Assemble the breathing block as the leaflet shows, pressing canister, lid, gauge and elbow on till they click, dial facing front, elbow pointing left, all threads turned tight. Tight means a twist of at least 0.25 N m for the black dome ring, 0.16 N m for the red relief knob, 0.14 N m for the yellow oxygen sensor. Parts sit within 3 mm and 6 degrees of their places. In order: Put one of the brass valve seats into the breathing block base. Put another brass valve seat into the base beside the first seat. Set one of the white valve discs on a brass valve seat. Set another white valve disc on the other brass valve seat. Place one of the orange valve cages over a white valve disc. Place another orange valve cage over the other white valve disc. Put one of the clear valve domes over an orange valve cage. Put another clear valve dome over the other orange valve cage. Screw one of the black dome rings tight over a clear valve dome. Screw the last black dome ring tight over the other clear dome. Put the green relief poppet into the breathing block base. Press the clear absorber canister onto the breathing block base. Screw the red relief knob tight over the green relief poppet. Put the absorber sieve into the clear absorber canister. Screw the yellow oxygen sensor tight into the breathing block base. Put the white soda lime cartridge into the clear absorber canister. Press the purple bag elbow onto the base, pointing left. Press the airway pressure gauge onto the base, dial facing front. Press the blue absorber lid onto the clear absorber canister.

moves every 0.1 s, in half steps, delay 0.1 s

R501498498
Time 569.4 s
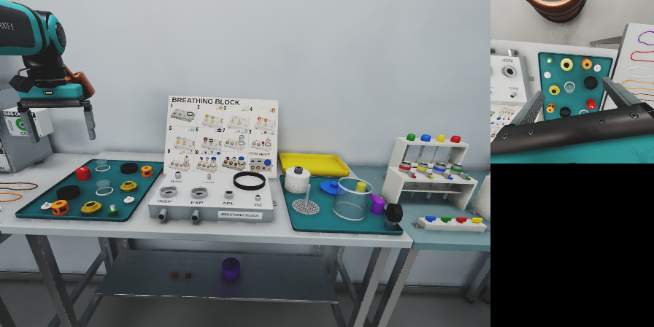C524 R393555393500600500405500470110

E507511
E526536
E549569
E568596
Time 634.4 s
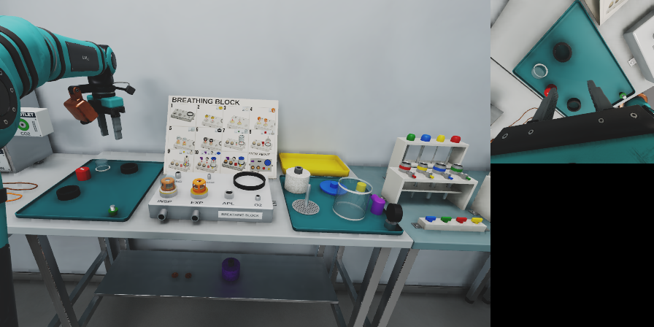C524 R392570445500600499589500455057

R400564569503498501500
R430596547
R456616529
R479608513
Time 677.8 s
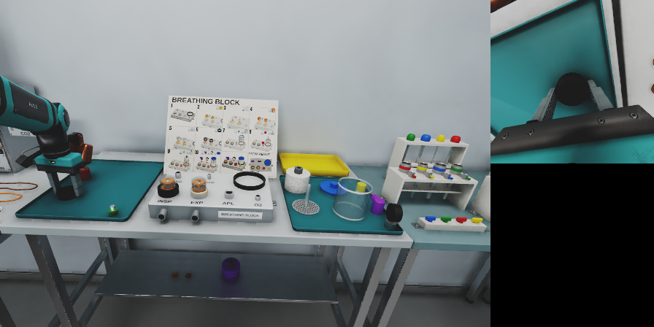C524 R371606412500600500401500510058

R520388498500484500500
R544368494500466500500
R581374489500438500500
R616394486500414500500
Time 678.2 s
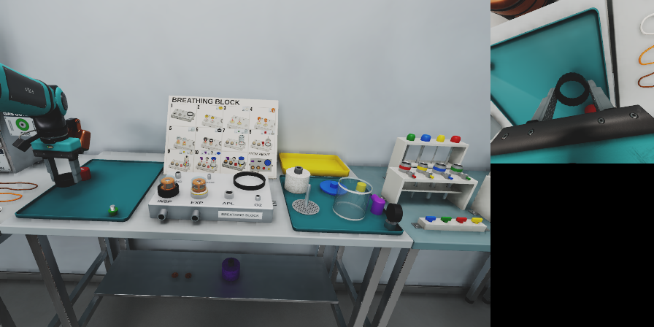C524 R374592412500600500400500503058

R639426484500396500500
R650452483500386498506
R654474483501382498505
R654486483499380497500
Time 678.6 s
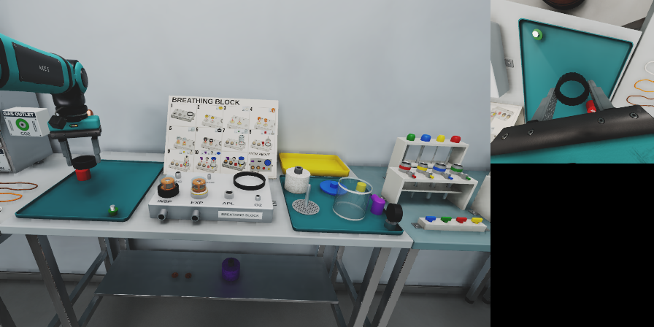C524 R393578409499600500412499453058

R655494483500382497500
R651498483500384497500
R651498482500384500500
R648500484499384498500
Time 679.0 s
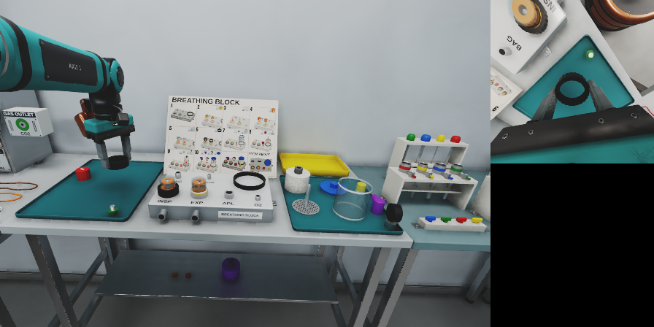C524 R418577407500600500459500409058

R649500483499384498500
R649498484500386498500
R648498482500386498500
R648500483500386498500
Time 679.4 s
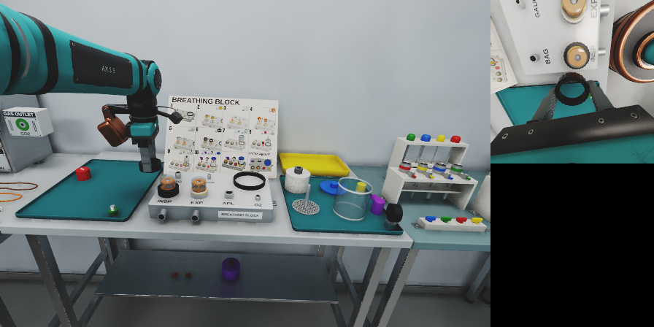C524 R442577405499600500523500403058

R647504484501386498500
R630510485501400498500
R601516489500422497500
R564516491500450497500
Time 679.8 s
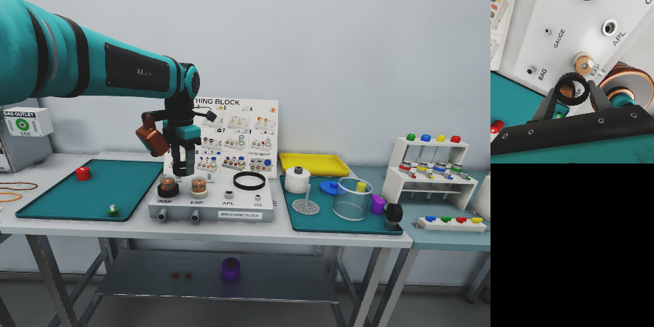C524 R465577402499600500575501434058

hold
hold
hold
hold
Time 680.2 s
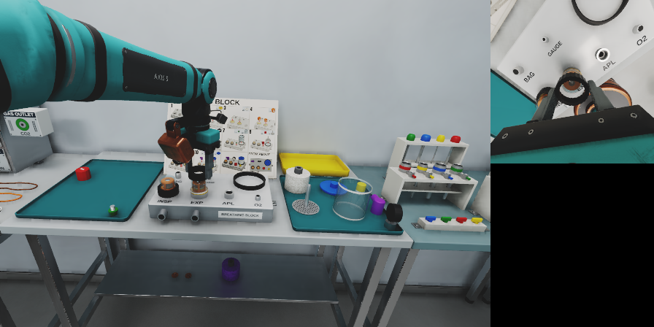C524 R473580401500600500588500452058

hold
hold
hold
R496498497
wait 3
R499508498
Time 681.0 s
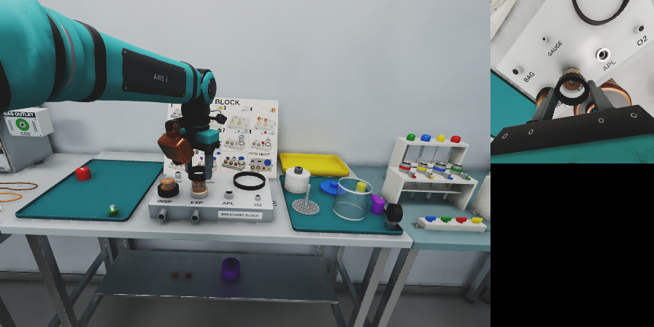C524 R473580401500600500588500452058

R499518498
R499530498
R499536498
R499540498
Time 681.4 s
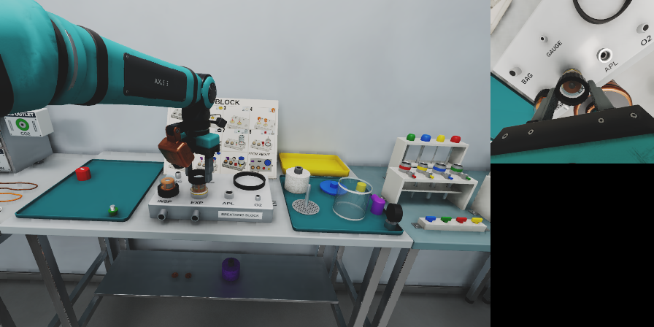C524 R473583401500600500588500452058

R499542498
R499540498
R499536498
R499524498
